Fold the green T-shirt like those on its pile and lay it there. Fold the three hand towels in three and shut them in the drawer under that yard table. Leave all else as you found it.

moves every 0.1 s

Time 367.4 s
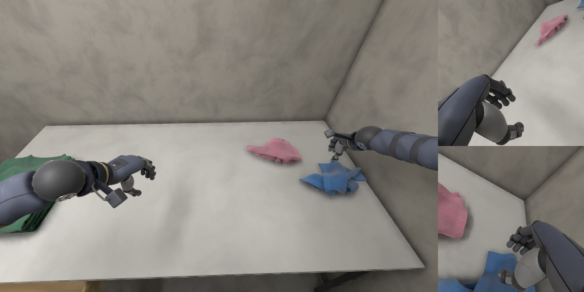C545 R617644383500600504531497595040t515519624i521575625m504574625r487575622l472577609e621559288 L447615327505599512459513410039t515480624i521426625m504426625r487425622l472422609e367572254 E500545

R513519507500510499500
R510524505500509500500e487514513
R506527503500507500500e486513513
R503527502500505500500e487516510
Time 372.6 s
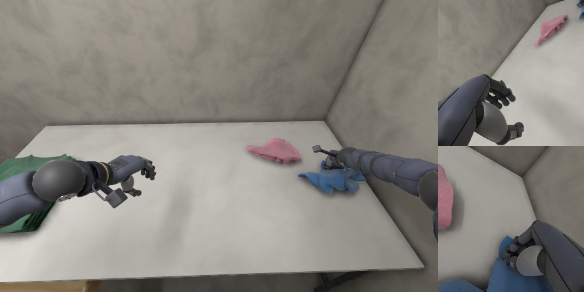C545 R622669386502600504547496588000t514545623i521551626m504546625r487547622l473549609e608576298 L447615327506599512459513410039t515480624i521426625m504426625r487425622l472422609e367572254 E500545

Rt505529485
hold
R500504499
hold
R500505499
hold
R500505499
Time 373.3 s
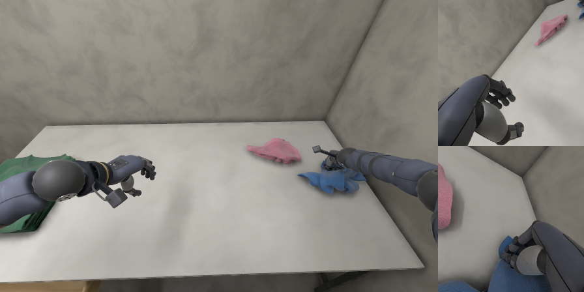C545 R623670387502600504547495588000t514548623i523550625m503545624r487547622l473549609e608576298 L447615327506599512459514410039t515480624i521426625m504426625r487425622l472422609e367572254 E500545

hold
R500506499
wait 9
R500501499
R500496499
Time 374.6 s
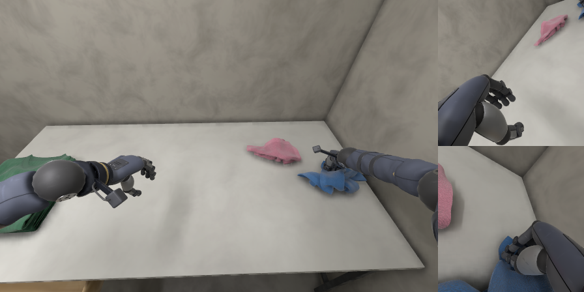C545 R622669386502600504547496588000t514548623i523550625m503545624r487547622l473549609e608576297 L447615327506599512459513410039t515480624i521426625m504426625r487425622l472422609e367572254 E500545

R500491500
R500487500
R500491499
hold
